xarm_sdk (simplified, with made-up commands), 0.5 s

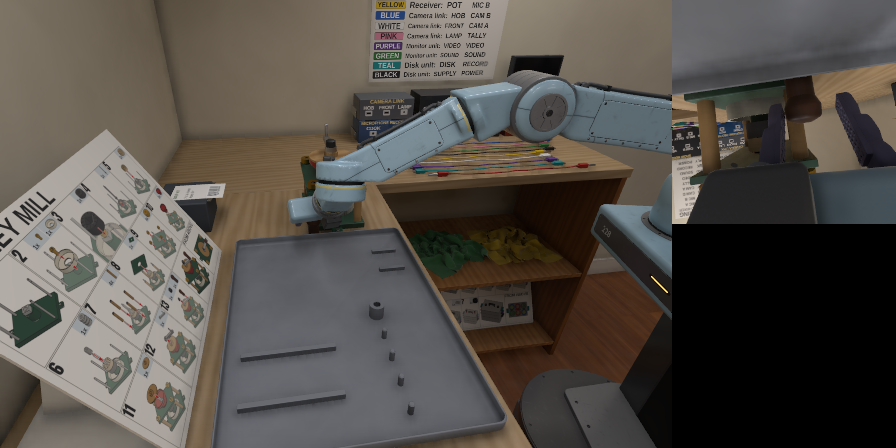R 805 2 48, 26 -63 -73, 92 39 0, 45. Camera 710 713 451, 8 -86 -50, -100 -9 0
arm.set_servo_cartesian([804.6, 1.6, 48.2, -179.8, 42.8, 113.0])
arm.set_gripper_position(531)

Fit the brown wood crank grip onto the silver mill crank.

arm.set_servo_cartesian([805.1, 2.0, 48.5, -179.8, 42.9, 113.0])
arm.set_gripper_position(342)
